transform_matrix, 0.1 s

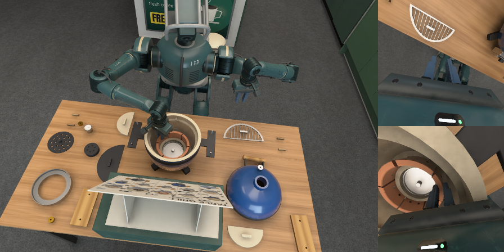R 445 -63 887, -1 -1 -100, -50 -86 1, 12. L 257 303 1001, 1 0 -100, 25 -97 1, 24. Base. Camera 1034 78 1879, -56 -1 -83, -10 99 5
right matrix: 0.865 -0.502 -0.014 0.445 -0.502 -0.865 -0.006 -0.063 -0.009 0.012 -1.000 0.887; gripper: 0.012
left matrix: 0.967 0.254 0.014 0.257 0.254 -0.967 -0.005 0.303 0.013 0.008 -1.000 1.001; gripper: 0.024
base: 0.000 0.000 0.000

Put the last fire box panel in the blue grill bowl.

right matrix: 0.865 -0.502 -0.014 0.445 -0.502 -0.865 -0.003 -0.063 -0.010 0.010 -1.000 0.886; gripper: 0.023
left matrix: 0.967 0.254 0.015 0.257 0.254 -0.967 -0.005 0.303 0.013 0.008 -1.000 1.002
